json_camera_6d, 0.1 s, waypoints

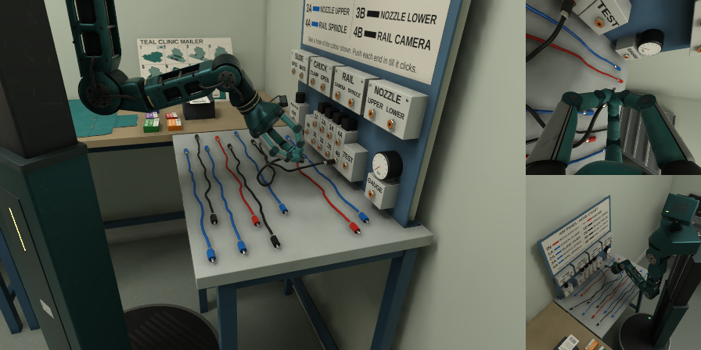R 82 -50 812, 70 71 -5, 3 -10 -99, 0, tips 0 -11 150, 0 0 146, -10 6 151. Base. Camera 444, 2 -89 -46
{"arm": {"position": [0.082, -0.050, 0.812], "rotation": [0.709, -0.698, 0.094, 0.030, -0.104, -0.994], "gripper": 0.000, "thumb": [0.000, -0.011, 0.150], "index": [0.000, 0.000, 0.146], "middle": [-0.010, 0.006, 0.151]}, "base": [0.000, 0.000, 0.000]}

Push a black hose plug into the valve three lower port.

{"arm": {"position": [0.090, -0.064, 0.844], "rotation": [0.641, -0.738, 0.211, 0.174, -0.127, -0.976], "gripper": 0.029, "thumb": [0.000, 0.016, 0.132], "index": [-0.023, -0.013, 0.122], "middle": [0.023, -0.013, 0.120]}, "base": [0.000, 0.000, 0.000]}
